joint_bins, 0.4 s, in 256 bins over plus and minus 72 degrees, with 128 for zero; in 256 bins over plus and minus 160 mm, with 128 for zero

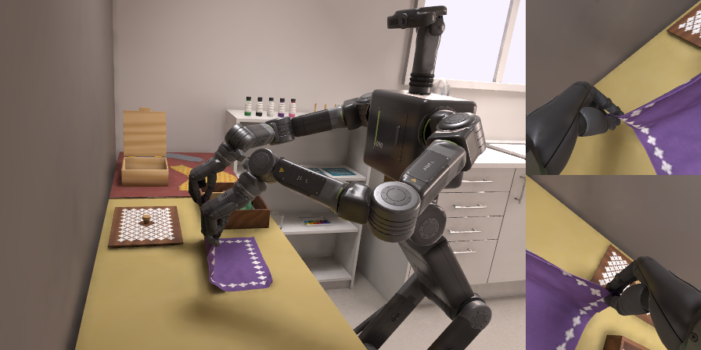R joints 68 30 -72 87 38 -72 57, 596 -122 138, 3 0 -100, 100 0 3, 0, tips 15 41 125, 24 49 125, 7 50 127, -10 43 56, -22 42 51. L joints 63 32 -65 88 36 -73 52, 596 148 138, 4 0 -100, -100 0 -4, 0, tips 15 -48 124, 26 -53 127, 3 -43 124, -10 -43 56, -22 -42 51. Torso joints 341. Base. Camera 755 1088 587, -26 -92 -28, -96 25 7

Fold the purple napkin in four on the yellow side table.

123 133 127 140 117 126 139 1 128 128 128 128 128 128 128 128 128 128 128 128 128 128 128 122 133 127 139 118 132 134 0 128 128 128 128 128 128 128 128 128 128 128 128 128 128 128 128 128 128 128
